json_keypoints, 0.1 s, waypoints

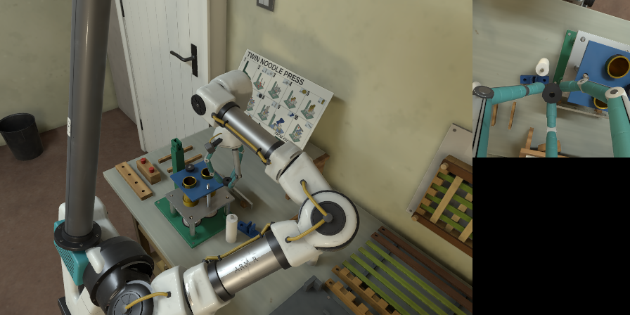R 480 0 247, 0 1 -100, 27 96 1, 24, tips 0 -17 198, 17 10 199, -15 9 199. Base. Camera 22 -544 929, 51 57 -64, 77 -64 4
{"arm": {"points": [479.9, -0.8, 366.7, 473.8, -21.1, 246.6, 485.7, 20.9, 246.8], "thumb": [0.0, -17.3, 198.3], "index": [16.9, 10.1, 199.2], "middle": [-15.1, 9.2, 199.4]}, "base": [0.0, 0.0, 0.000]}

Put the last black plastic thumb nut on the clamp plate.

{"arm": {"points": [479.0, 1.6, 366.9, 475.2, -12.2, 246.9, 483.2, 15.8, 246.9], "thumb": [0.0, -7.2, 195.4], "index": [-1.2, 0.8, 193.0], "middle": [4.6, 0.3, 191.6]}, "base": [2.2, -0.2, -0.002]}
